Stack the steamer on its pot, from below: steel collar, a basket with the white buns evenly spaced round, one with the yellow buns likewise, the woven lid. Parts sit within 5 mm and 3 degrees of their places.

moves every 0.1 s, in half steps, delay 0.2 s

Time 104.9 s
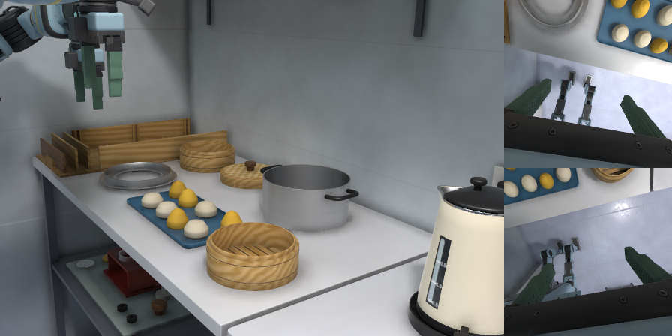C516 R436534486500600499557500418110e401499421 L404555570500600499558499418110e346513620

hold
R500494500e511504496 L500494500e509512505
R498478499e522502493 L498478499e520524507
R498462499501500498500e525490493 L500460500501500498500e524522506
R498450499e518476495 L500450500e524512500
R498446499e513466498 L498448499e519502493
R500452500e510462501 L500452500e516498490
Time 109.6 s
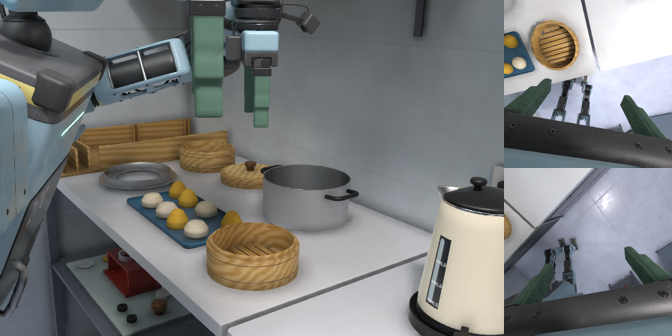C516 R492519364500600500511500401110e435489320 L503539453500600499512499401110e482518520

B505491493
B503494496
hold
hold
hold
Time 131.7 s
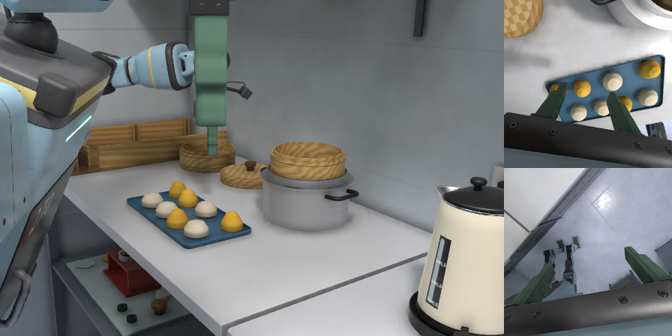C516 R493519359500600499509499400110e435489315 L471585574500600500511500401062e396540588

L406546486
L409548489
L413552490499502502500
L433548492
L454542494e456502474
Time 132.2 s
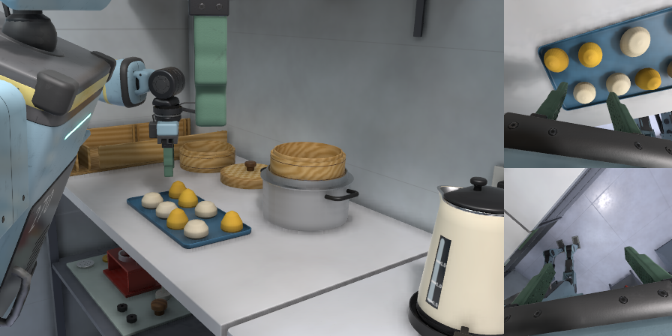C516 R493519359500600499509499400110e435489315 L446598571500600500510500400062e369542580

L476526497e481506486
hold
L500500500
hold
L500502500
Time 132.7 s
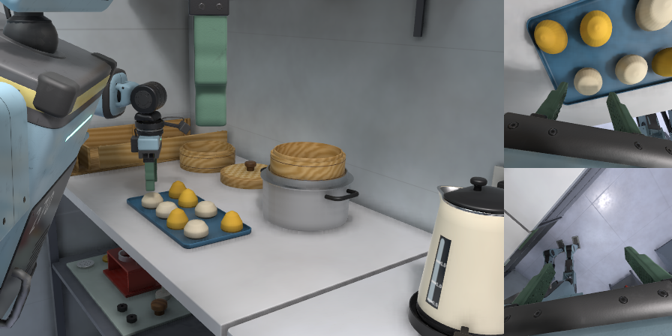C516 R493519359500600499509499400110e435489315 L440604570500600500509500400062e363543576

L500524500
L502552501
L502558501
L500548500e509504505
L498530499498500499500
hold
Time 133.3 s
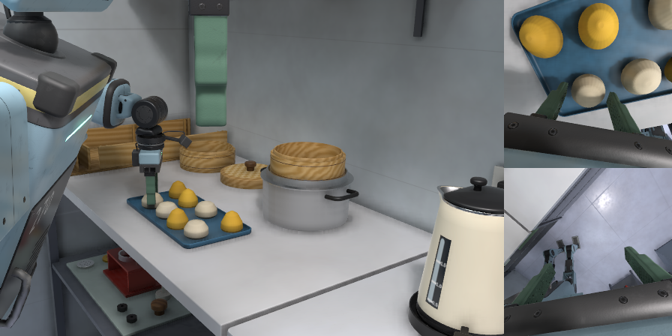C516 R493519359500600499509499400110e435489315 L440615570500600500509500400062e365542577

hold
L502498501500500500484
hold
L500500500
hold
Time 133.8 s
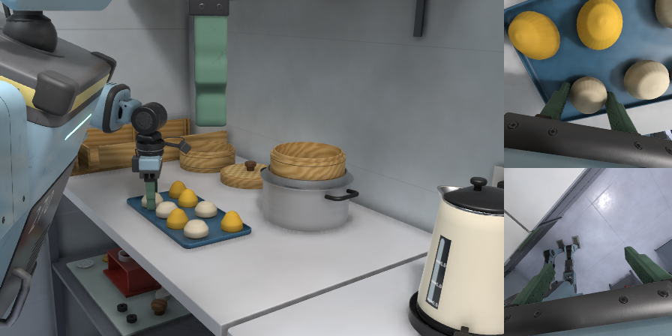C516 R493519359500600499509499400110e435489315 L440616570500600499509499400047e365543577

L500498500
L503478500
L506450500
L525430498500508500500e515504508
L551422500500516500500e548506524
L572424502500524500500e573500535
